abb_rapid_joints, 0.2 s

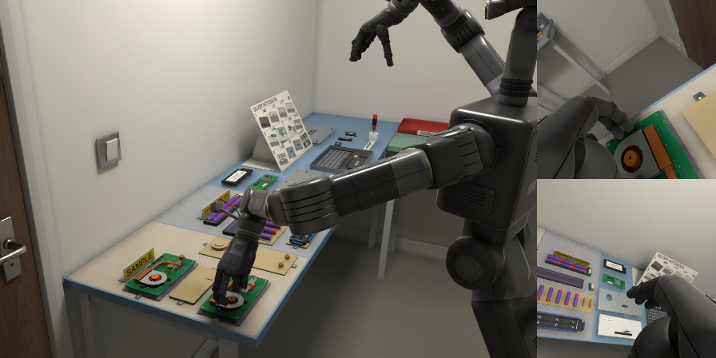R joints 128 14 -72 92 -88 108 -102, 371 8 551, 0 0 -100, 100 0 0, 96, tips 15 -12 123, 21 106 124, 4 106 125, -13 107 122, -28 104 102. L joints 64 70 -89 95 54 -96 145, 367 521 45, 5 2 -100, 39 -92 0, 53, tips 15 -13 124, 24 -82 125, 6 -81 125, -10 -41 62, -22 -39 57. Torso joints 386. Base. Camera -377 1147 725, 65 -66 -37, -70 -71 3
T_ROB_R: MoveAbsJ [128.3,14.4,-71.8,91.7,-88.0,108.4,-102.3], vmax, fine, tool0;
T_ROB_R: g_MoveTo 96.0;
T_ROB_R: Set_thumb [14.9,-12.0,123.1];
T_ROB_R: Set_index [21.1,105.6,124.2];
T_ROB_R: Set_middle [3.9,106.3,125.3];
T_ROB_R: Set_ring [-12.6,106.7,121.6];
T_ROB_R: Set_little [-28.2,104.3,102.2];
T_ROB_L: MoveAbsJ [64.2,69.9,-89.3,95.3,53.6,-95.8,145.5], vmax, fine, tool0;
T_ROB_L: g_MoveTo 53.1;
T_ROB_L: Set_thumb [15.0,-13.5,123.9];
T_ROB_L: Set_index [23.5,-82.2,125.0];
T_ROB_L: Set_middle [6.2,-80.9,125.0];
T_ROB_L: Set_ring [-9.7,-41.4,62.1];
T_ROB_L: Set_little [-21.8,-39.4,57.4];
Set_torso [385.8];
Set_base [0.0,0.0,0.0];

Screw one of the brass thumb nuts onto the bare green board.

T_ROB_R: MoveAbsJ [128.3,14.6,-71.8,91.7,-88.0,108.4,-102.4], vmax, fine, tool0;
T_ROB_L: MoveAbsJ [67.7,68.0,-91.1,99.6,55.1,-99.7,147.1], vmax, fine, tool0;
T_ROB_L: g_MoveTo 52.7;
T_ROB_L: Set_thumb [15.0,-13.6,123.9];
T_ROB_L: Set_index [23.6,-81.1,125.0];
T_ROB_L: Set_middle [6.2,-81.2,125.1];
T_ROB_L: Set_ring [-9.7,-41.4,63.9];
T_ROB_L: Set_little [-21.5,-39.6,58.2];
